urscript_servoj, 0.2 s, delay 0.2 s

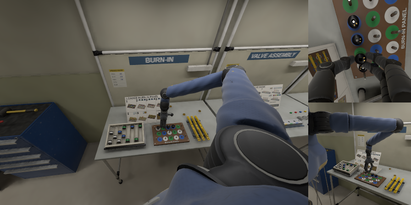R joints 84 69 -114 109 -63 -11 -8, 589 -508 73, -1 0 -100, -71 70 1, 24, tips 0 -24 176, 15 24 178, -15 20 177. Torso joints 925. Base. Camera 125 -61 891, 62 -45 -64, -59 -81 0
servoj([1.4698, 1.2062, -1.9839, 1.9007, -1.1041, -0.1939, -0.1389])
rq_move(216)
set_thumb([0.000, -0.024, 0.176])
set_index([0.015, 0.024, 0.178])
set_middle([-0.015, 0.020, 0.177])
set_torso([0.925])
set_base([0.000, 0.000, 0.0000])

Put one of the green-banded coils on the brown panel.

servoj([1.4363, 1.1929, -1.9871, 1.8764, -1.0706, -0.2046, -0.1527])
rq_move(241)
set_thumb([0.000, -0.019, 0.174])
set_index([0.015, 0.017, 0.176])
set_middle([-0.015, 0.019, 0.177])
set_base([0.000, 0.000, -0.0002])
